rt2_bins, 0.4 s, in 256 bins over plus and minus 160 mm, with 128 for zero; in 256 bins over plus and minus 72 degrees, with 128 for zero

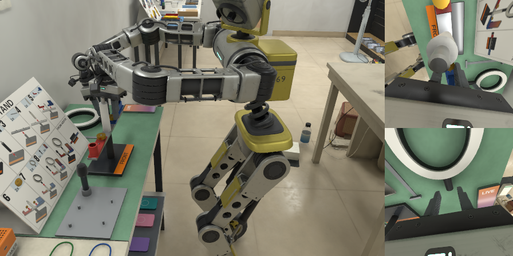R 548 -176 859, -25 5 -97, -19 -98 0, 40. L 479 40 951, 0 0 -100, 87 -49 0, 25. Base. Camera 324 1006 1472, -11 -85 -52, -99 12 1

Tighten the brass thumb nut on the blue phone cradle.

0 128 128 128 128 128 128 163 128 128 128 128 128 87 161 128 128 128
